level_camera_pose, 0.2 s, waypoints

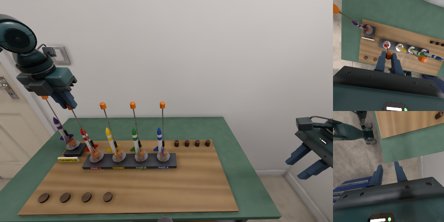R 367 346 217, -20 98 0, -2 0 100, 33. L -315 231 367, 0 97 25, 100 0 1, 17. Base. Head 0 35. Camera 576, 0 57 82, 100 0 0
R592587304480598500498500600033 L421558342500597525600500501017 B500500500 E500500

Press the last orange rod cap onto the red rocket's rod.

L421558343500597525600500501000
